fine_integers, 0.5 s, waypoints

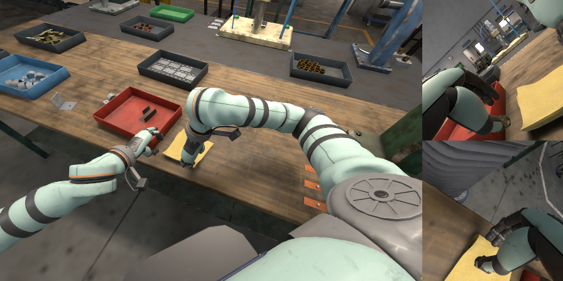R 373 -120 62, 32 -27 -91, -38 84 -39, 27, tips 12 19 105, 17 59 106, 3 59 105. L 453 -27 73, 30 -41 -86, -69 53 -49, 27, tips 13 -19 104, 17 -59 105, 4 -59 105. Camera 132 -34 496, 52 -29 -80, -42 -91 5
37304,-12044,6217,-6425,27697,-5059,2733,1231,1918,10484,1740,5931,10567,297,5891,10530,45298,-2652,7333,-12408,26620,-7846,2693,1262,-1948,10432,1740,-5876,10493,374,-5926,10513

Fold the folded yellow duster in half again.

37796,-15024,6224,549,29668,-3269,2998,1221,1703,10482,1743,6168,10569,296,6112,10531,52280,1770,9360,-16522,25382,-8278,2672,1269,-1902,10413,1740,-5976,10493,379,-5930,10468
